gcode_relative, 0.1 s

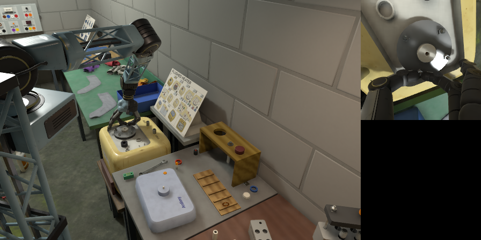R 779 -32 29, -4 13 -99, -33 94 13, 3, tips 0 -16 159, 30 99 174, 0 10 160, -30 100 174. Camera -456 -643 878, 83 19 -52, 23 -97 0

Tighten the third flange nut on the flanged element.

G91 G1 X0.0 Y0.1 Z-0.4 A-0.2 B-0.3 C-1.9 S0.0
